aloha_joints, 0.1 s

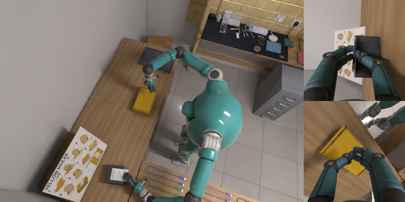R joints 82 53 -63 93 98 -94 -79, 457 -157 161, -16 9 -98, -70 69 18, 0, tips 0 -4 144, 12 5 146, -12 4 146. L joints 9 76 -40 72 37 53 34, 466 496 77, 87 -48 0, 0 1 -100, 0, tips 0 6 144, 12 -7 146, -12 -7 146. Torso joints 482. Base. Camera 309 646 1510, 8 -46 -88, -97 -24 4
[0.155, 1.319, -0.691, 1.263, 0.643, 0.928, 0.594, 0.00, 0.000, 0.006, 0.144, 0.012, -0.007, 0.146, -0.012, -0.007, 0.146, 1.429, 0.933, -1.102, 1.622, 1.706, -1.648, -1.385, 0.00, 0.000, -0.004, 0.144, 0.012, 0.005, 0.146, -0.012, 0.004, 0.146, 0.482, 0.000, 0.000, 0.000]

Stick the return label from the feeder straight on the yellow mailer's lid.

[0.109, 1.392, -0.645, 1.356, 0.687, 0.894, 0.586, 0.00, 0.000, -0.004, 0.139, 0.012, 0.002, 0.142, -0.012, 0.001, 0.142, 1.436, 0.916, -1.101, 1.487, 1.694, -1.663, -1.476, 0.00, 0.000, -0.003, 0.143, 0.012, 0.005, 0.146, -0.012, 0.004, 0.146, 0.482, 0.000, 0.000, 0.000]
